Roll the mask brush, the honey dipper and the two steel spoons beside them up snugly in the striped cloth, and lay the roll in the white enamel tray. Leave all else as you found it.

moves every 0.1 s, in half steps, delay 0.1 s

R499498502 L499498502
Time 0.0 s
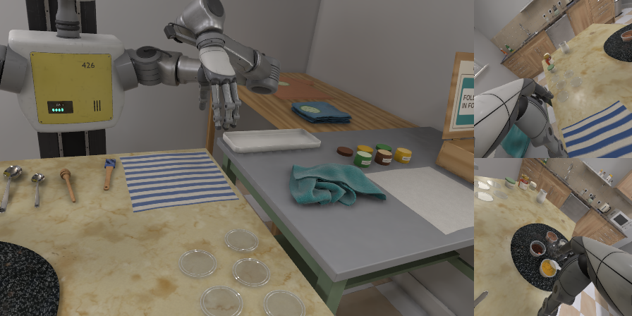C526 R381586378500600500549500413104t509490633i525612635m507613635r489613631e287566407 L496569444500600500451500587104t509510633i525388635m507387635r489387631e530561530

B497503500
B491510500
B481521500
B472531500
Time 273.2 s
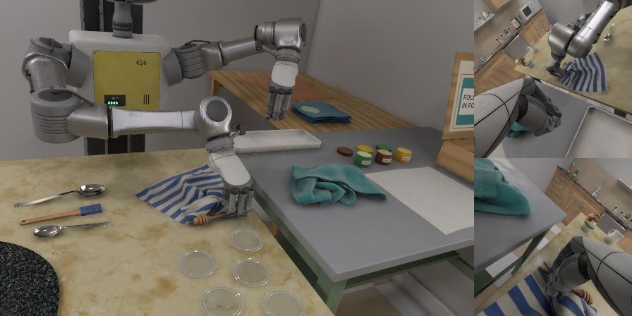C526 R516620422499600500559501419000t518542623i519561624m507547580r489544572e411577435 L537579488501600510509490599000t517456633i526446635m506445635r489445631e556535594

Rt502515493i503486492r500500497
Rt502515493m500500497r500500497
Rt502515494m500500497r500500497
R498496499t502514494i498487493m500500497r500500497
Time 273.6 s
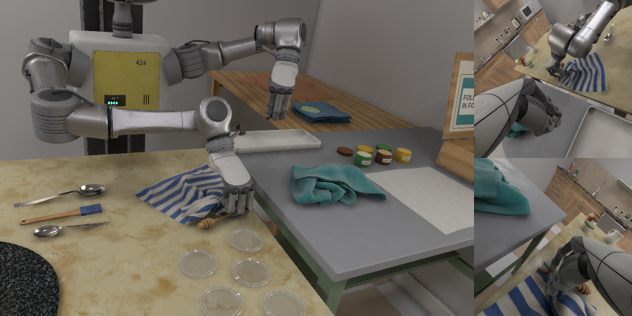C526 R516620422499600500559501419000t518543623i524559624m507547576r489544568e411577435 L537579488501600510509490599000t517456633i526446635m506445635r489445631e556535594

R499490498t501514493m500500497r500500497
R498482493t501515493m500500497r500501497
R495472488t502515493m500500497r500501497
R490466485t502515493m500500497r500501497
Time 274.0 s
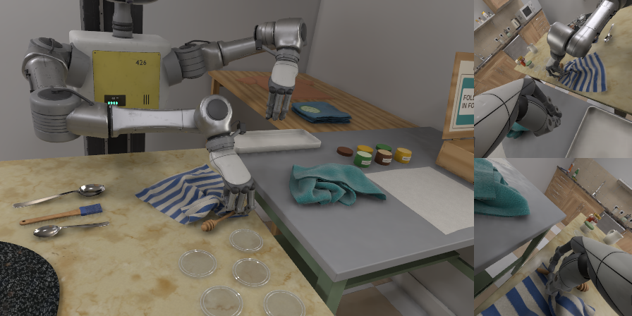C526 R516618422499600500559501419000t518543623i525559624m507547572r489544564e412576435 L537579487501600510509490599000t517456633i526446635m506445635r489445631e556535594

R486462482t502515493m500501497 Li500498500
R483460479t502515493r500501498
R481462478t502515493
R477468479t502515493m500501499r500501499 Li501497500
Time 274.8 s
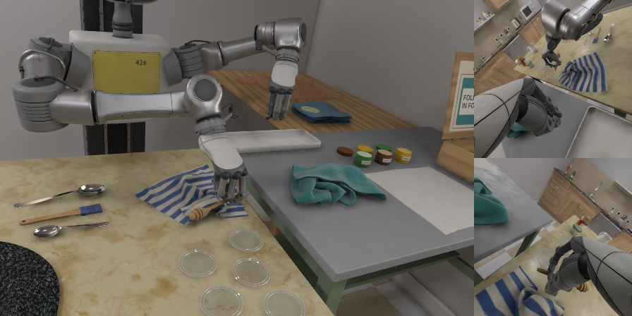C526 R509606414500600500559501419000t518543623i525559624m507549568r489546560e405570432 L537579487501600510509490599000t517457633i526447635m506445635r489445631e556535594

R498498501t502515493
Rt502515493
R494498500t502515493
R461498485500506500500t502515493e473498486
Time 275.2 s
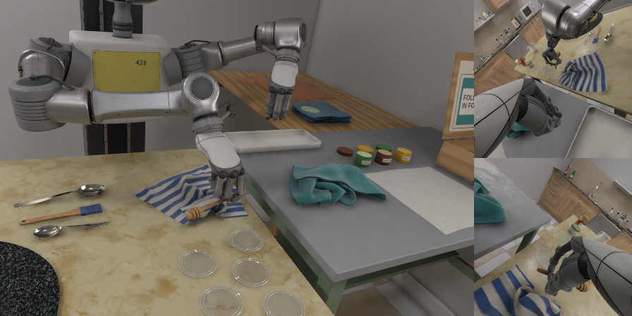C526 R509605413500600500559501419000t518543623i525559624m507549568r489546560e405569431 L537579488501600510509490599000t517457633i526447635m506445635r489445631e556535594

R422500466500514500500t502515493e435500478
R399500453501518498500t502515493e417504471
R394500454501518498500t502515493
R396502455500516500500t502515493
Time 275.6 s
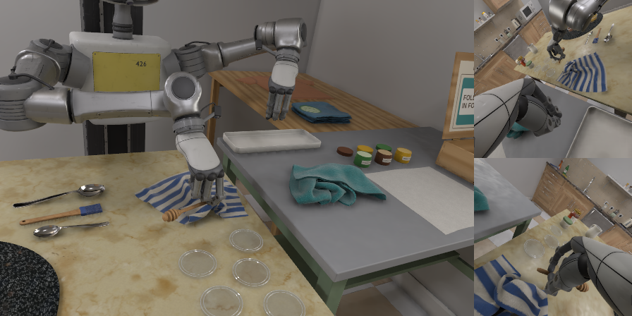C526 R496605407500600500552500415000t518543623i525559624m507549568r489546560e393569427 L537579487501600510509490599000t517457633i526447635m506445635r489445631e556536594

R396502455501516502500t502515493
R396502455501518502500t502515493
R396502455499518502500t502515493e419496492
R400504456500518500500t502515493
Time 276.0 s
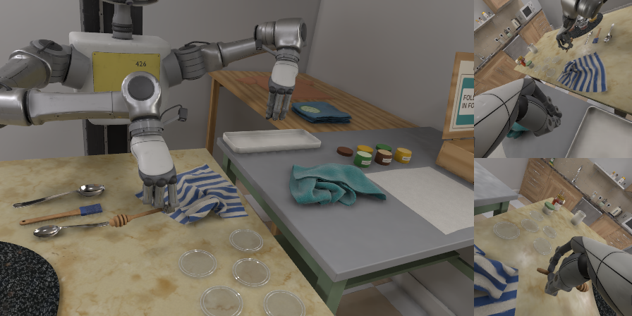C526 R475606398500600500541500409000t518543623i525559624m507549568r489546560e375571424 L537579488501600510509490599000t517457633i526447635m506445635r489445631e556536594

R403506459500516500500t502515493
R424522469501512502500t502515493
R444536478t502515493
R469546492500504500500t502515493
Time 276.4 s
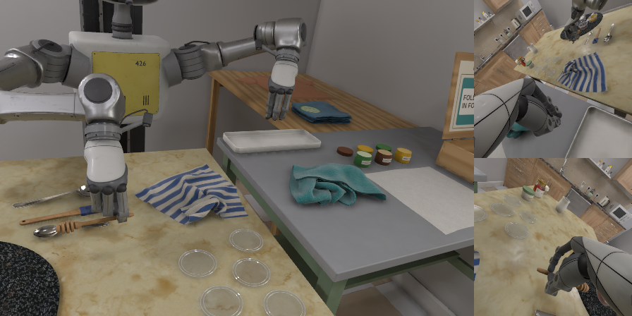C526 R456608389500600500531500405000t518543623i525559624m507549568r489546560e359571423 L537579488501600510509490599000t517457633i526447635m506445635r489445631e556536594

R482546497500502500500t502515493
R493538502t502515493
R497528503t502515493
R499512502t502515493
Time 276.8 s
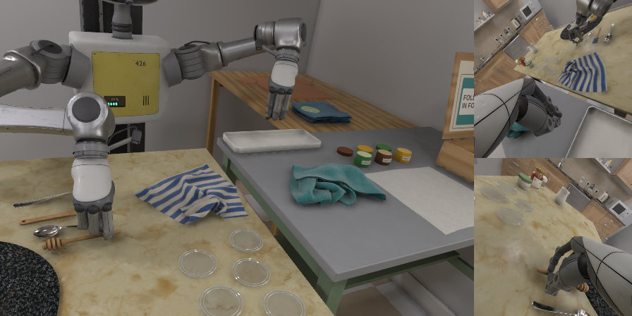C526 R451618388500600501530501404000t518543623i525559624m507549568r489546560e355577424 L537579487501600510509490599000t517457633i526447635m506445635r489445631e556536594

Rt502515493
R498500501t502515493
R498500501t502515493
Rt502515493
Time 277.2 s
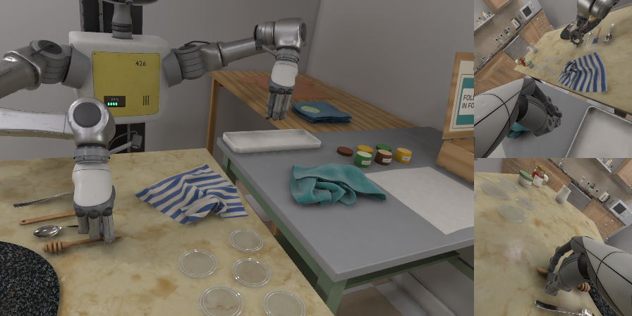C526 R452620388500600501530501405000t518543623i525559624m507549568r489546560e355578424 L537579487501600510509490599000t517457633i526447635m506445635r489445631e556536594

Rt502515493
Rt501508496i497491495
Rt500501500i500499500
Rt500499500i501500500
Ri502501500
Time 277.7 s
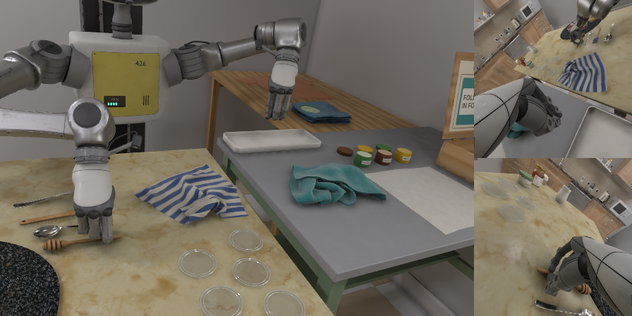C526 R452620388500600501530501405000t518543623i523559624m507549568r489546560e355578424 L537579487501600510509490599000t517457633i526446635m506445635r489445631e556536594

R498498501t500499500
Rt500498500i501502500
Rt499494499i499505500m500499504r500499503
Rt499492499i497509500m500498507r500498506
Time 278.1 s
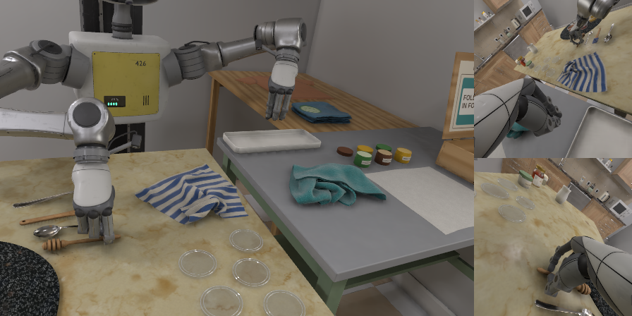C526 R451620388500600501530501404000t518542623i525560624m507549568r489546560e355578424 L537579487501600510509490599000t517457633i526446635m506445635r489445631e556536594

Rt498490499i495510500m500498508r500497507
Rt499491500i495510500m500499507r500498507
Rm500500505
Ri497502500m500500504r500500503
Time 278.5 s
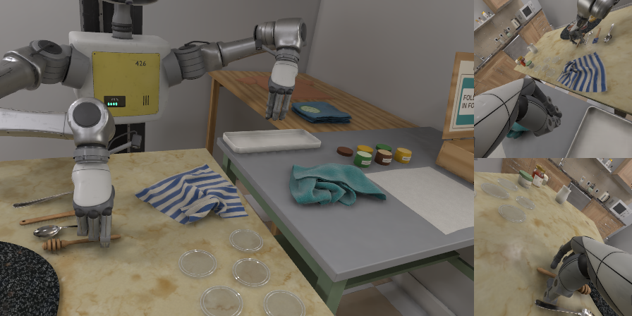C526 R451620388500600501530501405012t516531622i521571624m507547576r489543568e355578424 L537579487501600510509490599000t517457633i526446635m506445635r489445631e556536594

hold
Rt500499500r500500501
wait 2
R500496500
R500494500
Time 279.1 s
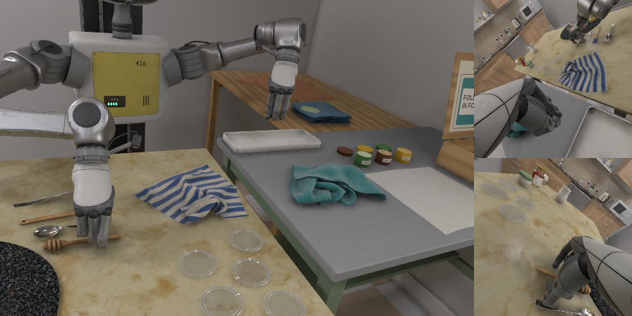C526 R451620388500600501530501405016t516528622i518574624m507547580r489543571e355578424 L537579487501600510509490599000t517457633i526446635m506445635r489445631e556536594

R499478502
R500452500e507474498
R501432502498498499500e502460499
R504432507500492500500
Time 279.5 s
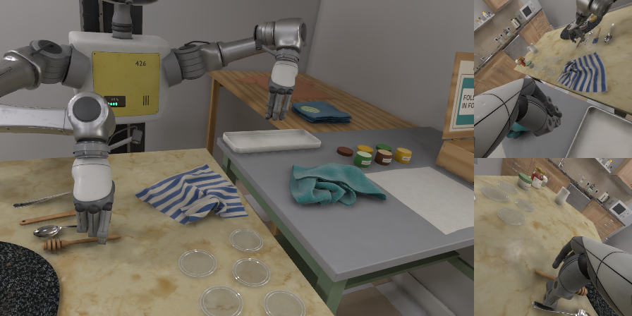C526 R452615388500600501530501405017t516528622i518574624m507547580r489543571e355575424 L537579487501600510509490599000t517457633i526446635m506445635r489445631e556536594

R506440514500484500500
R509448521500476500500
R509458529500468500500
R510462532501466498500
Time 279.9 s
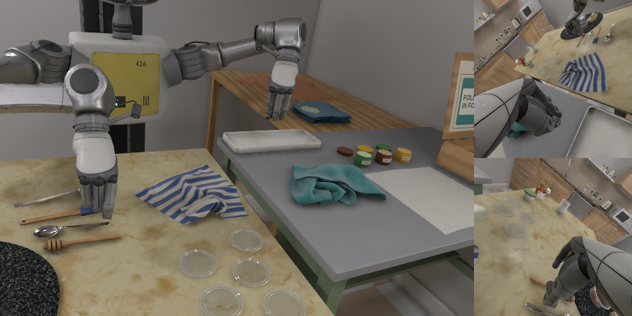C526 R453604390500600500537500407017t516528622i518574624m507547580r489543571e355568424 L537579487501600510509490599000t517457633i526446635m506445635r489445631e556536594

R510468525501472498500
R505484514500484500500
hold
R498500501
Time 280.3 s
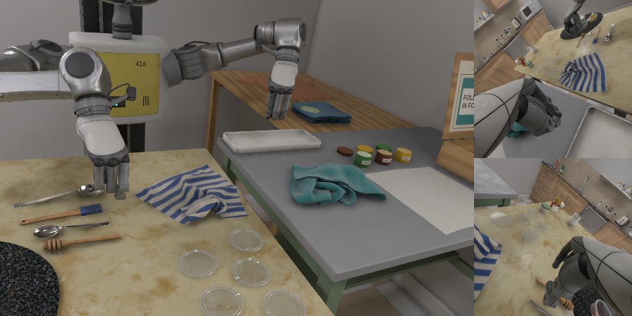C526 R455597395500600500556500417017t516528622i518574624m507547580r489543571e353566424 L537579488501600510509490599000t517457633i526446635m506445635r489445631e556536594

hold
Ri500501501
Rt499494505i500509507m499501510r500499504
Rt496482512i502523512m498508531r499500523
Rt494469511i503532509m499536550r498526552
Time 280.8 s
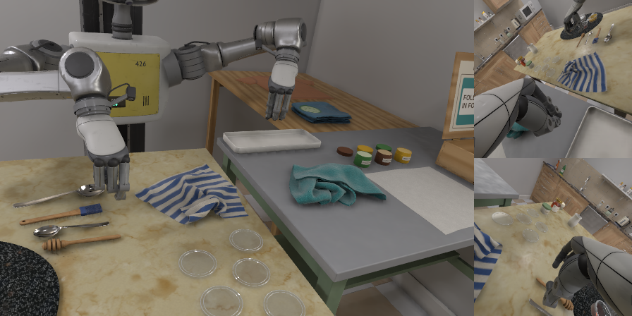C526 R455597395500600500557500418019t516526623i518576626m507546582r489543572e353566424 L537579487501600510509490599000t517457633i526446635m506445635r489445631e556536594

Rt495470505i507527503m500557542r498555555 Li500497500
Rt497480499m501550522r500567534
Ri504505499m502528504r501541509
Rm501515500r501518498
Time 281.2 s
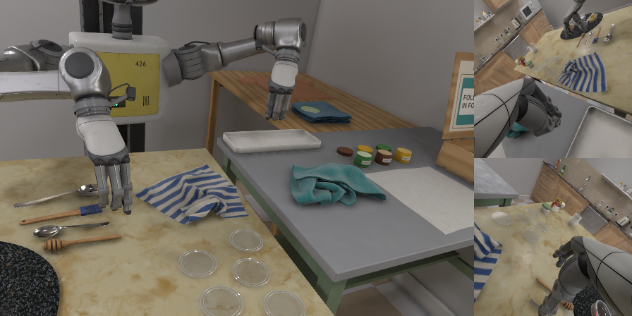C526 R455597395500600500556500417096t509493634i524611635m506598635r487592633e353566424 L537579487501600510509490599000t517457633i525446636m506445635r489445631e556536594

Rr501508498
hold
B497500500
Rr500501500 B485500500
